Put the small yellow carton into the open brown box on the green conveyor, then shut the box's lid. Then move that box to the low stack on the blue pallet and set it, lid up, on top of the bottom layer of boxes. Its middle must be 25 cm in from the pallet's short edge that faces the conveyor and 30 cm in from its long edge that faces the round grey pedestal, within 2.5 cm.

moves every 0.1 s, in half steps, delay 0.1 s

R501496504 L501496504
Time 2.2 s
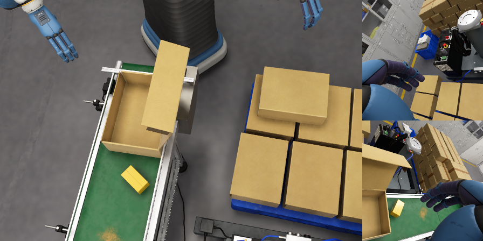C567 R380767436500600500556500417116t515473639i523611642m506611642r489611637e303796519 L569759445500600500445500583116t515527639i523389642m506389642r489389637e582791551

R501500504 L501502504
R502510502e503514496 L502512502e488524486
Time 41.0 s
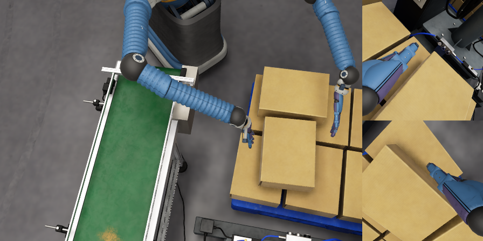C567 R565932402591538486463592511031t562620583i527661611m504672617r482663613e422839452 L624940428413539470452447570031t562380584i527340611m504328618r481337612e634903582

hold
hold
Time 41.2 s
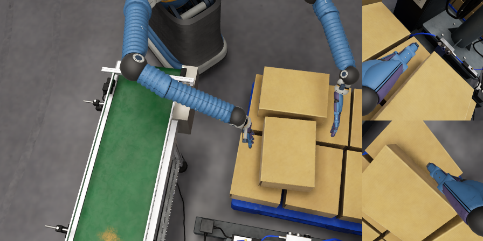C567 R565932402591538486463592511031t562620583i527661611m504672617r482663613e422839452 L624940428413539470452447570031t562380584i527340611m504328618r481337612e634903582

hold
hold
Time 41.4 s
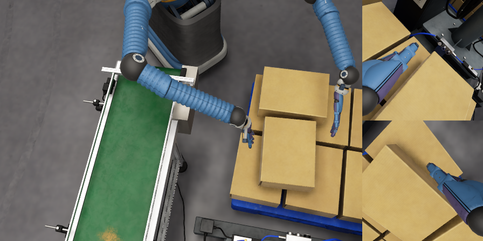C567 R565932402591538486463592511031t562620583i527661611m504672617r482663613e422839452 L624940428413539470452447570031t562380584i527340611m504328618r481337612e634903582

hold
hold
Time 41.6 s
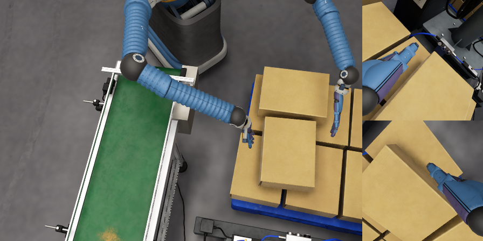C567 R565932402591538486463592511031t562620583i527661611m504672617r482663613e422839452 L624940428413539470452447570031t562380584i527340611m504328618r481337612e634903582

hold
hold
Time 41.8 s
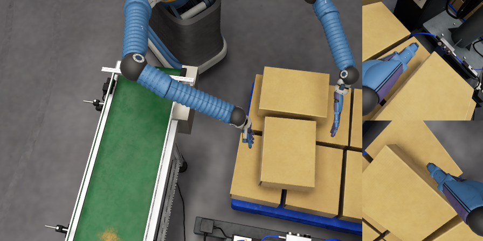C567 R565932402591538486463592511031t562620583i527661611m504672617r482663613e422839452 L624940428413539470452447570031t562380584i527340611m504328618r481337612e634903582

done
